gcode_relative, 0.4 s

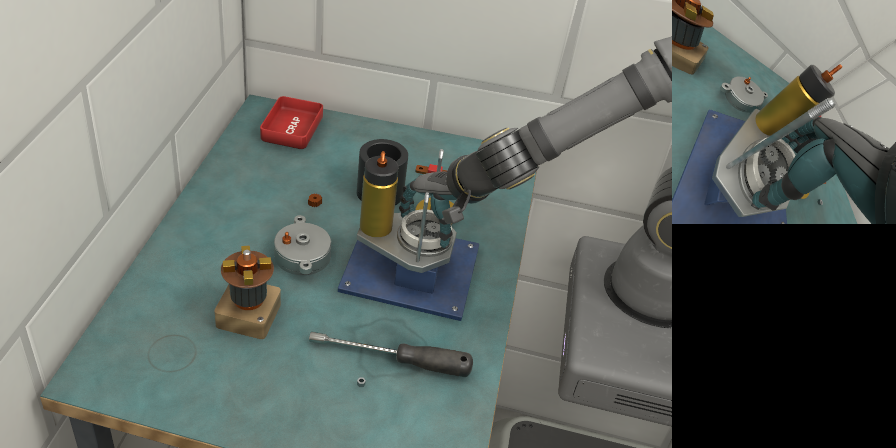R 410 44 98, 1 -3 -100, 82 -58 3, 68, tips 13 -2 105, 18 78 106, 4 78 105. Base. Camera 320 977 901, 18 -73 -66, -96 -27 4

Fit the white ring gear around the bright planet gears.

G91 G1 X0.0 Y-0.5 Z-8.1 A0.0 B0.0 C0.0 S53.3
